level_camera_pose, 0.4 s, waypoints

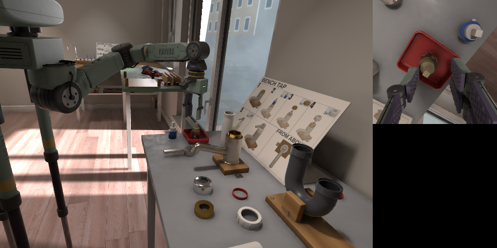R 47 287 852, 1 100 0, -77 0 64, 42. Base. Camera 402, 2 37 93, 100 -7 0
R512572463501600500423500564042 B500500500

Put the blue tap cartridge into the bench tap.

R502571463500600500402500478042
